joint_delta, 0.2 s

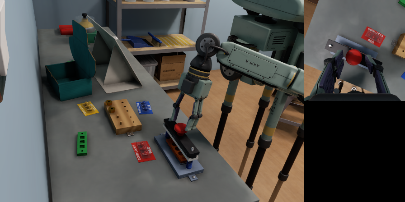R joints -97 97 64 134 81 96 117, 558 183 144, 25 12 -96, 42 -91 0, 55. Torso joints 568. Base. Camera 920 764 611, -34 -79 -51, -93 35 7

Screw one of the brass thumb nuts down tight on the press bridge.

R537525483484473504458483 B500500500
